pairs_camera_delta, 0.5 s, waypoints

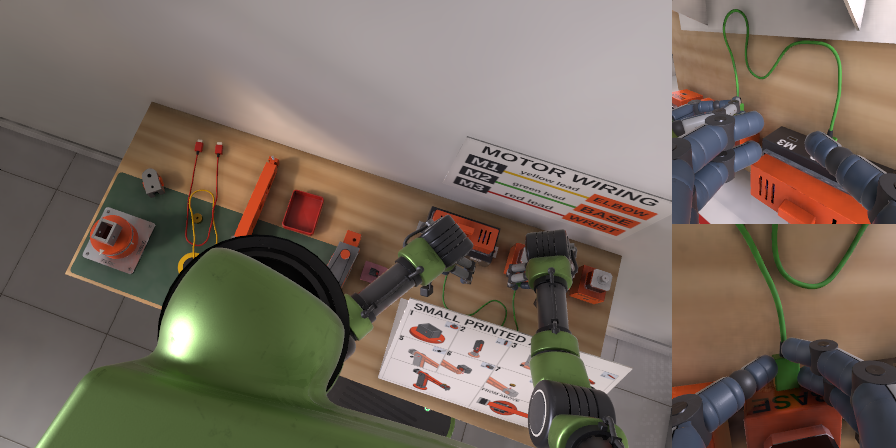R 429 138 1261, -21 29 93, -94 -33 -11, 7, tips 0 -13 144, 12 7 146, -12 16 147. L 256 104 1166, 53 36 76, -78 -13 61, 28, tips 0 23 145, 12 -22 147, -12 -22 147. Base. Camera 1285, -1 -28 -96

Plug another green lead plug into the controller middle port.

R: position x=+0 y=-1 z=-1 rotation rx=+0.7 ry=+0.3 rz=+0.2 grip=-7 thumb thumb_x=+0 thumb_y=+16 thumb_z=-8 index index_x=+0 index_y=-13 index_z=-6 middle middle_x=+0 middle_y=-16 middle_z=-7 | L: position x=+1 y=-1 z=+1 rotation rx=-0.1 ry=+0.0 rz=+0.0 grip=+1 thumb thumb_x=+0 thumb_y=+0 thumb_z=+0 index index_x=+0 index_y=+0 index_z=+0 middle middle_x=+0 middle_y=+0 middle_z=+0 | base forward=+0 left=+0 turn_left=+0.0
